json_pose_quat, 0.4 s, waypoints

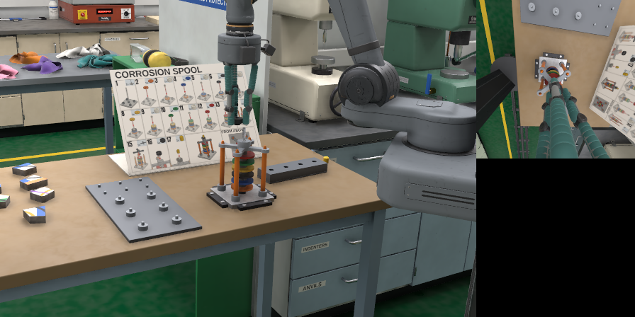R 533 -51 1009, -1 1 -100, 99 17 0, 27. Camera -2 1298 1401, 34 -88 -32, -93 -37 3
{"arm": {"position": [0.533, -0.051, 1.009], "rotation": [0.005, -0.644, -0.765, -0.001], "gripper": 0.027}}

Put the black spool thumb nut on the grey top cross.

{"arm": {"position": [0.522, -0.062, 1.007], "rotation": [0.006, -0.644, -0.765, -0.001], "gripper": 0.020}}
